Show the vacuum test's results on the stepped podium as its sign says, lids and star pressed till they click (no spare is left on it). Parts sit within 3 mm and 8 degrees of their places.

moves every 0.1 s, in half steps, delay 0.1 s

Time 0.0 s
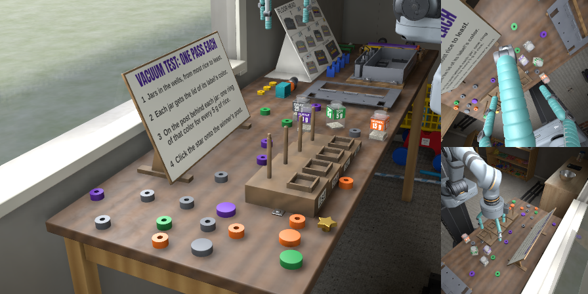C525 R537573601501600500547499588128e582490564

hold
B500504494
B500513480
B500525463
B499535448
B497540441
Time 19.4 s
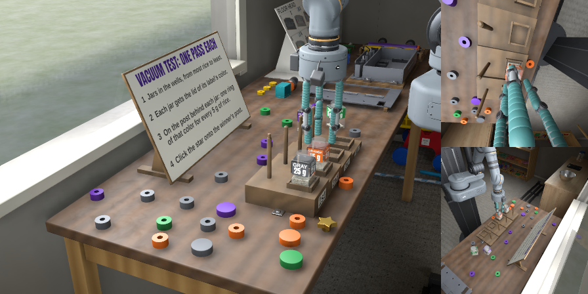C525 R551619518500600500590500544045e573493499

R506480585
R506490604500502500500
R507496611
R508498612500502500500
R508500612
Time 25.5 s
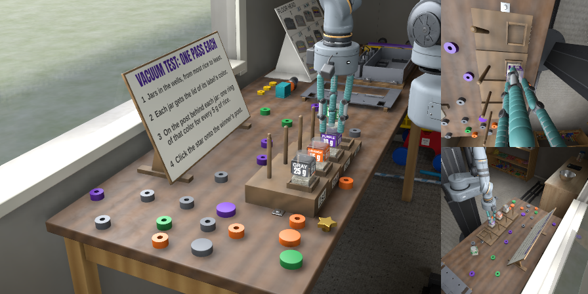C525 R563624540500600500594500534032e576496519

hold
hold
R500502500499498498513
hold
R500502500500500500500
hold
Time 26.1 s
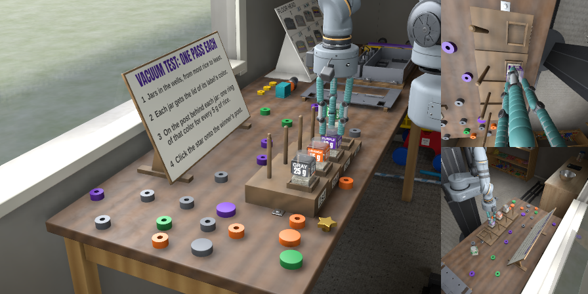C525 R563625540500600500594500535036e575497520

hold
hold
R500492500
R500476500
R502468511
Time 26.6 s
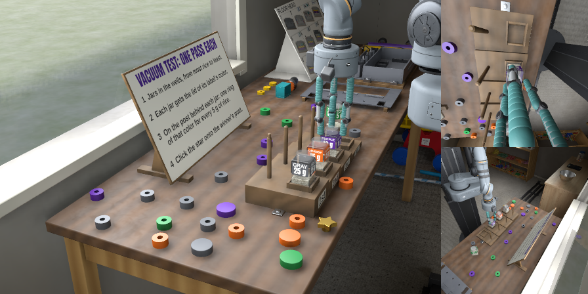C525 R563624540500600500594500534045e576496519

R508468530
R515476556
R520486583
R525496598
R527504604
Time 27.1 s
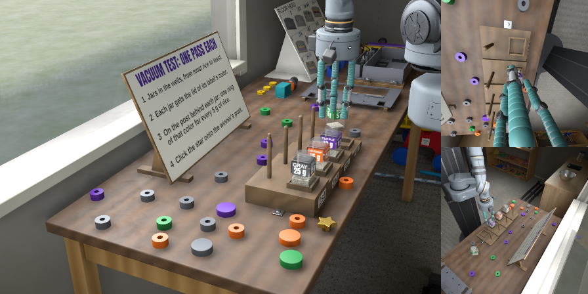C525 R566617551500600500594500534045e579493523

R527508604
R526508602
R526510602e513530569
R526512602503502500500e513536569
R526514599
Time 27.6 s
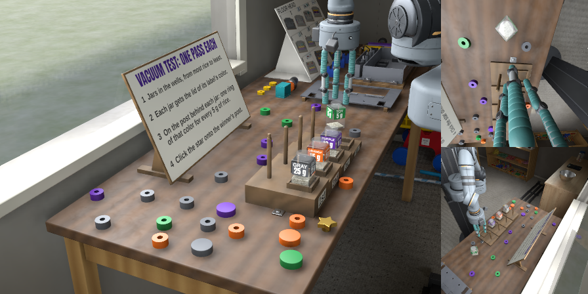C525 R573619579500600499594500534045e582499543

R526516599
R522520585
R513520558
R507514529
R504506510
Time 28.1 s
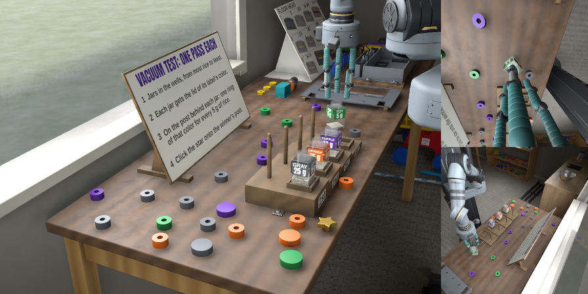C525 R579624603500600499594500533045e585508561

hold
hold
hold
R497512497
R497526497
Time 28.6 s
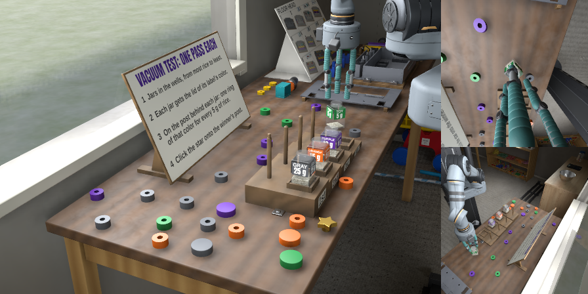C525 R580625604500600500594500533045e586509562

R499532498
R500528500
R500516500500500500500
hold
hold
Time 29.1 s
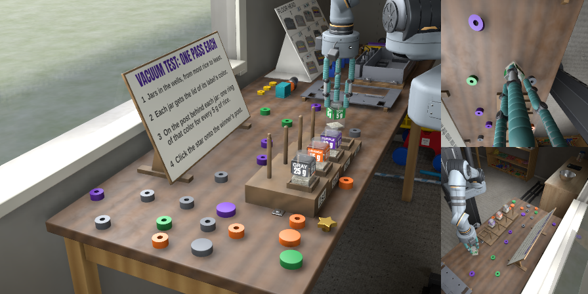C525 R580631603500600500594500533045e585513564

R500498500500500500482
hold
R500500500
hold
hold
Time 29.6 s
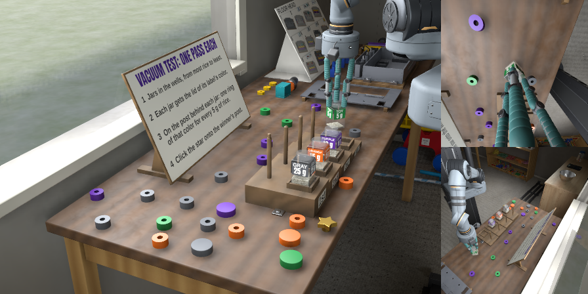C525 R580631603500600500594500533033e585513564

hold
R500498500500500500494
R500486497
R499474493500496500500
R496466474500486500500
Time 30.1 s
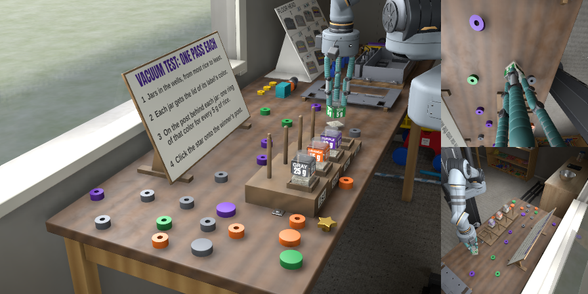C525 R580629603500600500594500534032e585512563

R494468454500474500500
R494474444500468500500
R492480440499466498500
R492486440499466498500
R494490439499466498500
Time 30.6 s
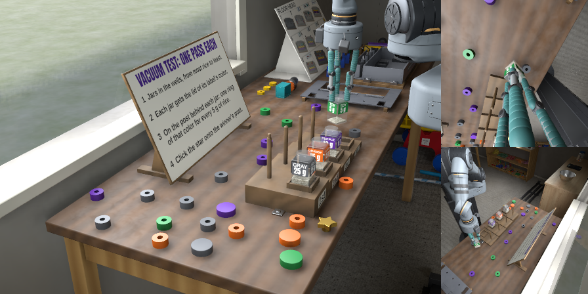C525 R578622590500600501582500557032e585503553

R493490437497466500500
R493492437497466500500
R493494437499466498500
R493496437500468500500e497486452
R493498437500468500500
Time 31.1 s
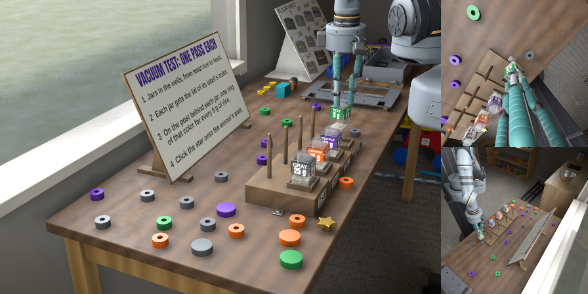C525 R576620573500600500560500580032e583497541

R494502442499472498500
R494510460499482498500
R497518479
R499512493497498500500
hold
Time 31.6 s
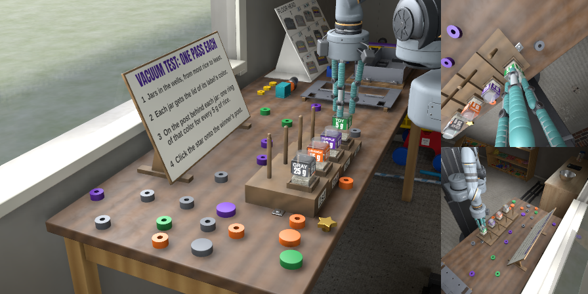C525 R575622562500600500545500589032e582496534

R500500500
hold
hold
R500506500
R502512499501498502500
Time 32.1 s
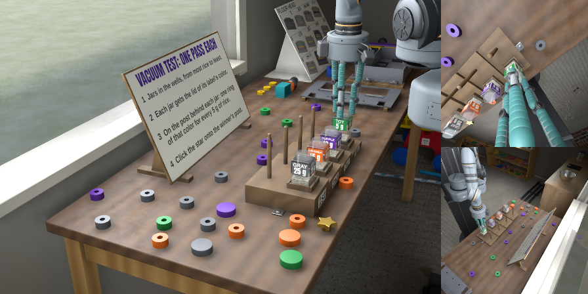C525 R575622562500600500545500589032e582497534

R502514499
R502514499
R500514500
R498514501
hold
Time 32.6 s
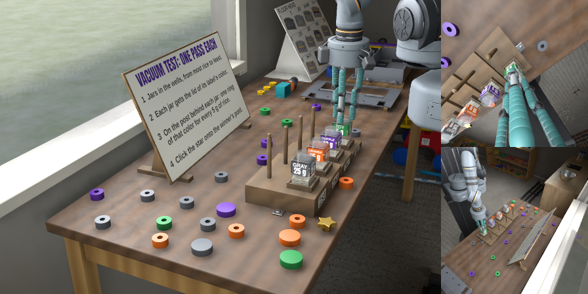C525 R575626562500600500544500590032e582499536

R500502500
hold
hold
R500500500500500500513
hold
hold
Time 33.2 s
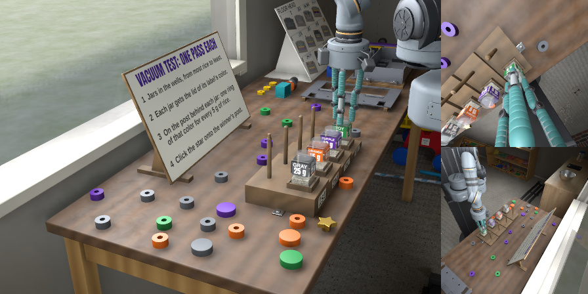C525 R575627562499600500544500590034e582499537

hold
hold
hold
R500496500
R500482500
R496462495
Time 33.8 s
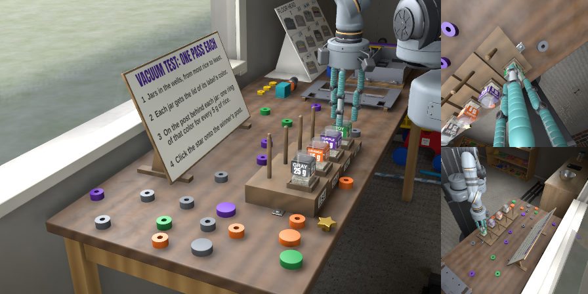C525 R575627562499600500544500590045e582499537

R480446475500504500500
R463438452499506498508
R445446431499510498500
R436462421500514500500
R432474416500518500500
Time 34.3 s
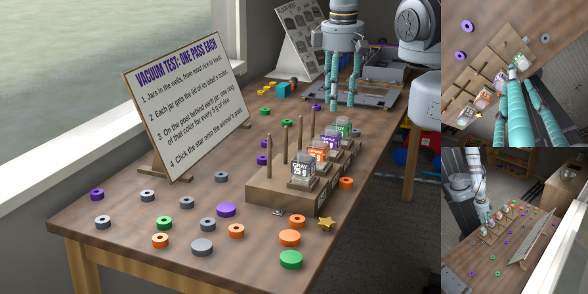C525 R567613553500600500548500588053e581490522

R430478415498518501500
R427482415498516501500
R427488415498516501500
R429490413498518501500
R430492415498518501500
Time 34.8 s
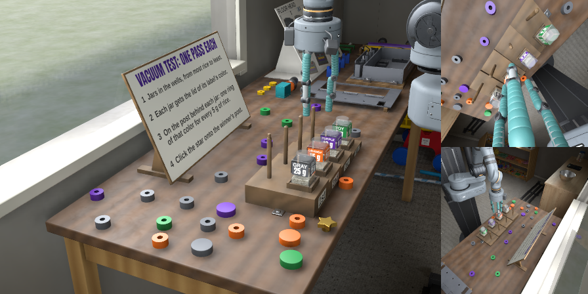C525 R548608530500600501561499579053e575488503

R429494413498516501500
R429496413498516501500e475516450
R429496413498518501500e473518452
R429498413498518501500e469520456
R429500416498516501500
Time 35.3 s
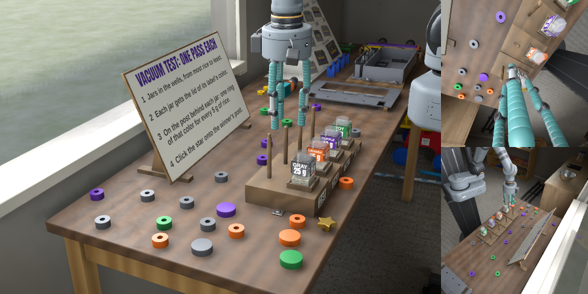C525 R529606507501600501574499568053e568491489

R429504416498516501500
R427510415497516503500
R427514415497516503500
R430520418498516501500
R430526418500518503500
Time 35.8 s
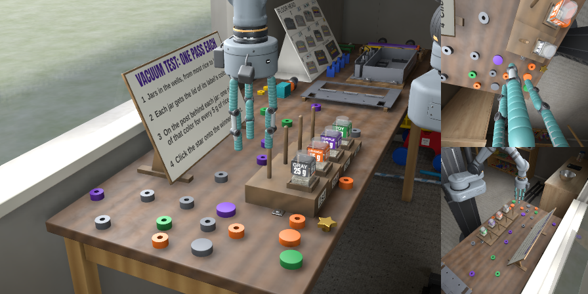C525 R510608483501600500583499555053e557499478

R431536419500518503500
R435546424498516501500
R439562434497516503500
R444576443498516504500
R459590456500514503500
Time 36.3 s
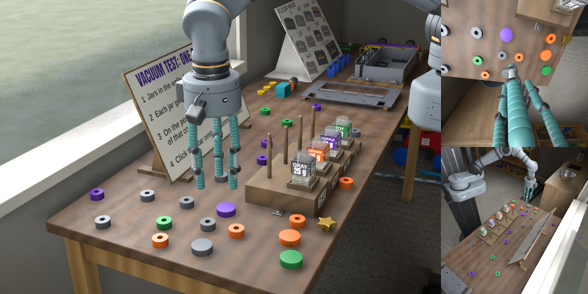C525 R493619462501600501591498541053e543514467

R471596470498512501500
R482580486e479566492
R490554498498502504500e493542495
R497526503
hold
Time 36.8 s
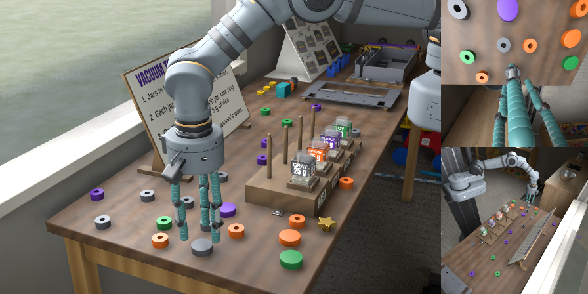C525 R486640454501600501594499533053e535533462

hold
hold
hold
hold
R498516504
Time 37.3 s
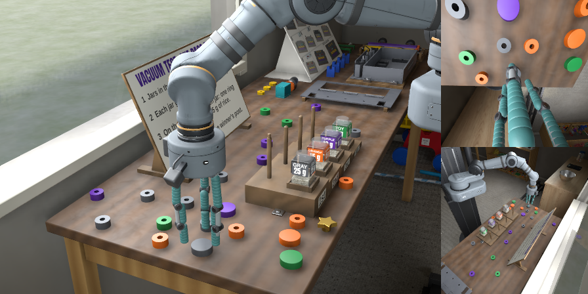C525 R486641454500600500594500534053e535534462

R495530507
R497534505
R498530501
R500516497
hold
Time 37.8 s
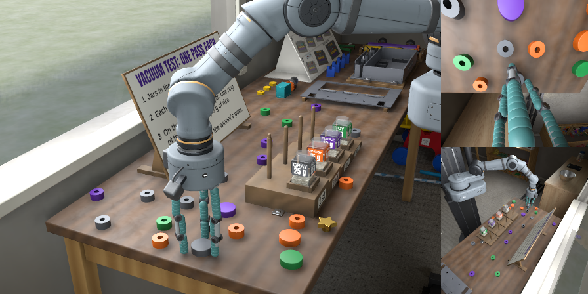C525 R485648455500600500594500534053e533539463

R500500500
R500500500500500500478
R500500500
hold
hold
hold
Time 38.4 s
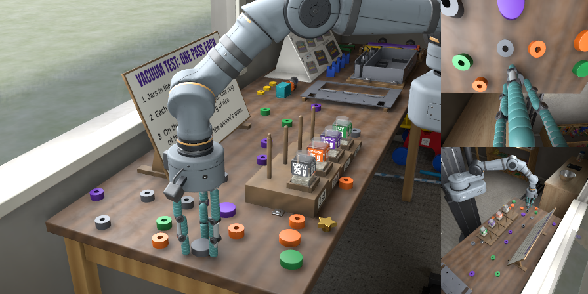C525 R485648455500600500594500534042e533539463

hold
hold
hold
R500498500
R501486502
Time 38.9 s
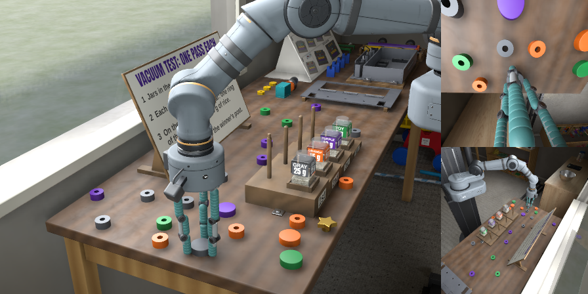C525 R485648455500600500594500534040e533539463

R508472506
R526456520
R547446536
R562442546
R571446550
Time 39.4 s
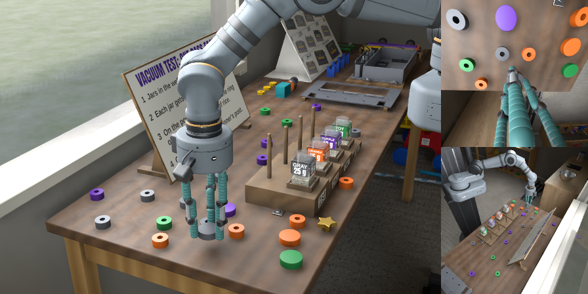C525 R491639459499600500594501534040e538528464

R573450553
R573452556
R574454557
R576456556
R576456556
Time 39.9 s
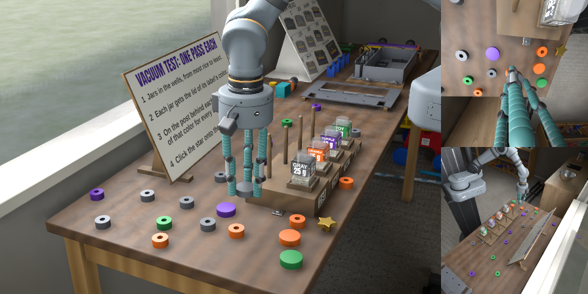C525 R510625473499600500594501534040e552508472

R576458556
R577460557
R576464559
R572472554
R564484548
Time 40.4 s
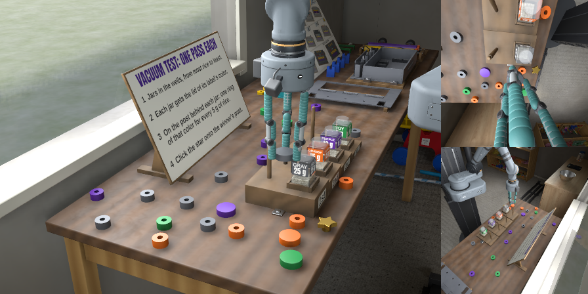C525 R530614488499600500594501534040e568494479

R542502532
R519516518
R504516507
hold
hold
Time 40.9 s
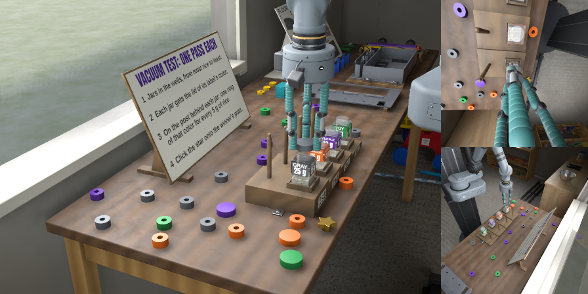C525 R540614496500600500594500534040e572492483

hold
R497510500
R496520501
R497522500
R500518500
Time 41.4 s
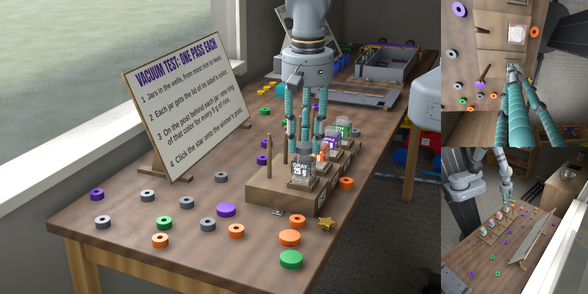C525 R540616496500600500594500534040e570493484

R503518500
R500518500
R498518501
R498524501
hold
